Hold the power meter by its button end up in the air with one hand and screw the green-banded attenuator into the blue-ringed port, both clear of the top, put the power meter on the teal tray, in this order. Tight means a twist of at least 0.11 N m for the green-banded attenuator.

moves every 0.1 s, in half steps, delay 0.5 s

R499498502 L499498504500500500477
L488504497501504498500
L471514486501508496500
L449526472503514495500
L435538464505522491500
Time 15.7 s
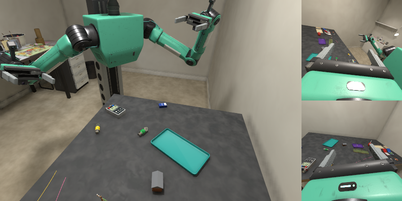C534 R396566376583507445452460422110e313609478 L537529450426507433433486573110e576599543

L424554459506528487500
L417564455506534485500
L417572455505540481500
L418576458504544478500
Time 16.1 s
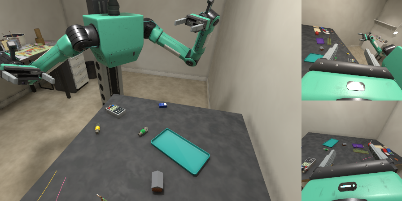C534 R396566376583507445452461422110e313609478 L533531448424509436436487575087e576599541

L420580458504546478500
L422582459502546478500
L425584462500548477500
L429584464498548475500
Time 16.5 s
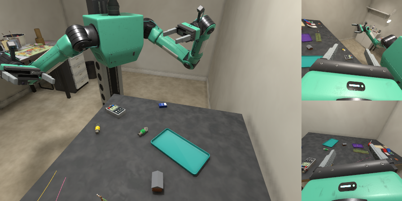C534 R396566376583507445452461422110e313609478 L516543438413519455453489587087e571600529

L431588463496548476500
L431588463492548477500
L433590466492546477500e442456431
L436590467489544478500e451440435
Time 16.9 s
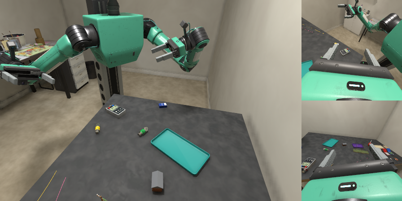C534 R396566376583507445452461422110e313608478 L499561428407535487484492598087e562598512

L440592468489540480500e450434439
L440596468488538484500e439436440
L445590473489532487500e429458448
L454582479490526489500e428474458
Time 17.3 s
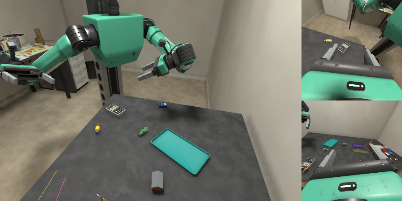C534 R396566376583507445452461422110e313608478 L484580420415550518519496598087e549592495

L462570488492518492500e442486470
L470556494493510494500
L479542501
L486528505
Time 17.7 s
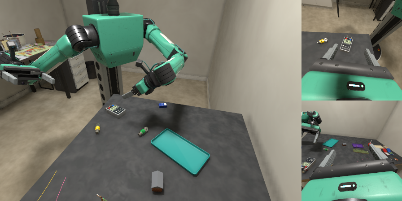C534 R396566376583507445452461422110e313608478 L471600412431562538547499588087e537580482

L493516504
L497506503
hold
hold
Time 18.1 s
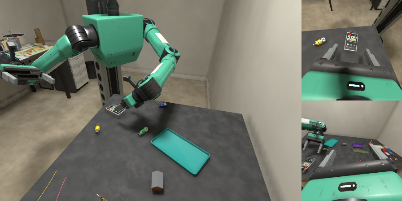C534 R396566376583507445452461422110e313608478 L464614410439566543557500582087e525577475

hold
hold
L499496504
L500496506
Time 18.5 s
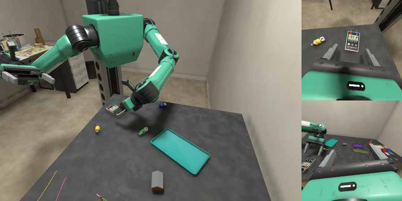C534 R396566376583507445452461422110e313608478 L462618410439567542557500582087e524579476

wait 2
L499500504500500500493
L495512509
L490528514
L487540519
L482542520
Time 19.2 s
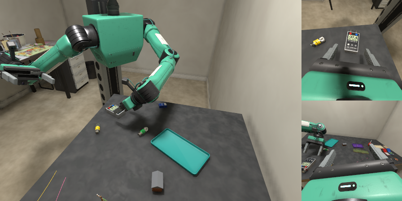C534 R396566376583507445452461422110e313608478 L462618410439567542557500582087e525579476

L481536518
L481528516
L486518513
L491512510
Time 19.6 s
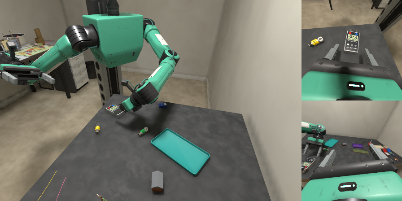C534 R396566376583507445452461422110e313608478 L461621411439567542557500582080e525581476

hold
hold
hold
L499498504500500500460
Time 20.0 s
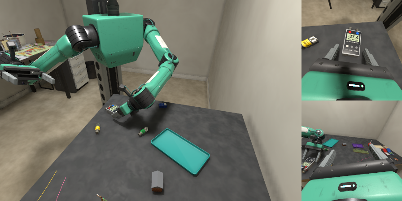C534 R396566376583507445452461422110e313608478 L457629415439567542557500582080e525586478

L499498504500500500460
L499498502500500500460
L499498502500500500460
L499498502500500500490
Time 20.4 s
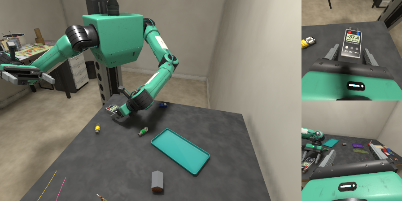C534 R396566376583507445452461422110e313608478 L456631415439567542557500582080e525588479

L499498502500500500490
L499498502500500500490
hold
L501492502
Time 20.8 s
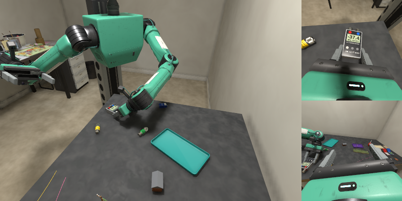C534 R396566376583507445452461422110e313608478 L456631416439567542557500582054e525588479

L503480503
Re510512494 L503476503
R501496504e526536486
Re541552480 L499494502
Re545556477 L499496502
Re550554474
Re553554471
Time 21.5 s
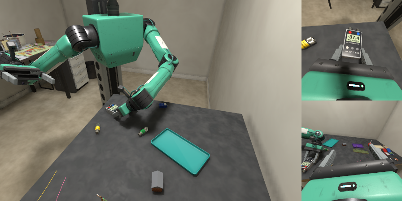C534 R396566376583507445452461422110e313608478 L456629415439567542557500582054e525587478

Re556550469
Re558548468
Re561544466
R503498503500500500460e559540464 L501494502
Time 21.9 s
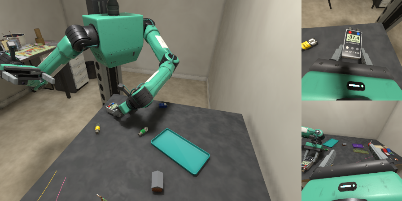C534 R396566376583507445452461422110e321618475 L456628415439567543557500582054e525586478

R522502502501494502460e538520467 L511472499499498502500
R548508500505488503460 L524444496499494502500
R574516501509480505471 L545424487500480500500
R595526500513472507500 L565420480500464500500
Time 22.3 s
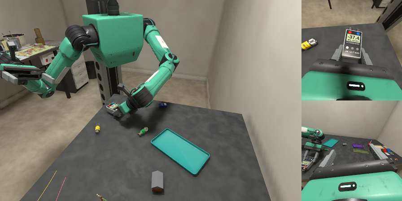C534 R396566376583507445452461422110e332629469 L456628415439567542557500582054e525586478

R612534499516462510500 L579424474499452502500
R620542501519454515500 L584434471499448502500
R620548501520450518500 L585444469502446501500
R615552502519448522500 L585450469502446501500
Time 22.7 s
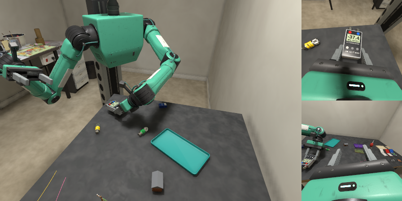C534 R401568376586509449456462419062e340634462 L459622415438567541555500583054e528584479

R611554503517446523500e523436382 L589454470500446500500
R609554504514446524500e545438379 L593456469500448500500
R603556503510448525500e568446386 L594460467499450502500
R597558501507450527500e591460398 L594462465498452501500
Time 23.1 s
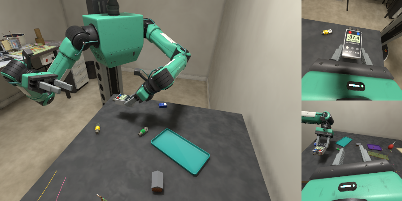C534 R424575375595520475481469407049e339627448 L474607409428567519526500597054e545579486

R595562502505452526500e616478413 L589466468498460499500
R598566503502452525500e628482422 L582470472500470500500
R592568506499458520500e624488440 L562476475500482500500
R577566506497466518500 L544480481
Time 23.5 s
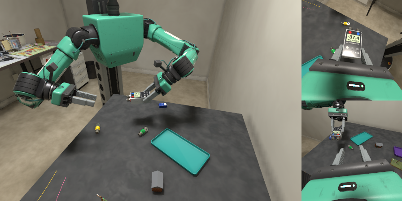C534 R448587375592536516523482404049e343614424 L493598402426567491487499599054e558575496

R558558509498476514500 L524486488
R543548511498486508500 L509490490
R528536512 L500494494
R518526511 L498494499
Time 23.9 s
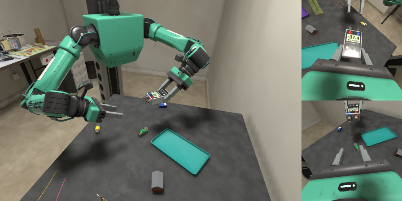C534 R469601375572550548558494419049e365608406 L512591394432567469458500591054e565571502

R508514508
hold
hold
R499498502
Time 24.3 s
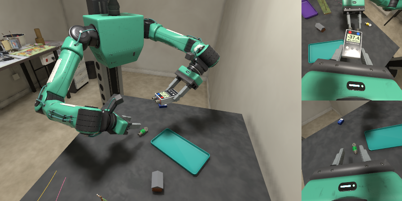C534 R482613375557556560573500431049e383608400 L518589390433567467455499589054e564568500

hold
hold
R501496504
R500494506
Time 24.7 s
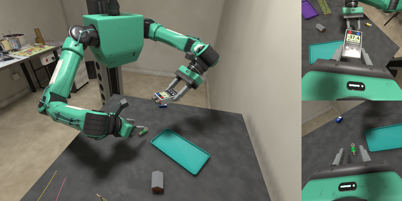C534 R485618377556557560573500432049e385610401 L518588390433567467455500590054e563568500

hold
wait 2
R506514508499498502493
R515530512499494502500
R520538520500494500500
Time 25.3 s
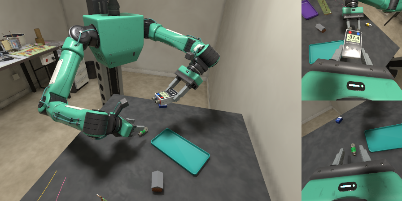C534 R485618377556557560573500432049e385610401 L518588390433567467455500590054e563568499

R521538522500494500500
R519534524
R517526521
R513518520
R509510515
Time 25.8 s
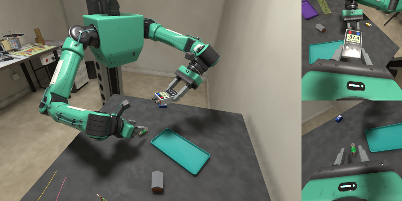C534 R487621378555557561574500433042e386611402 L518588390433567467455500590054e563568500

R504502507498500499500
hold
R499498502
hold
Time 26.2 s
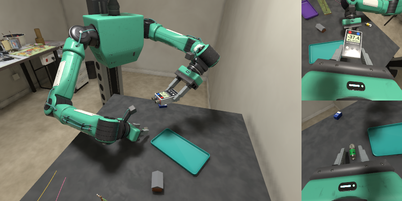C534 R491629382553557563576501435042e389614404 L518588390433567467455500590054e563568500

hold
hold
R499500502
R499502502500502500460
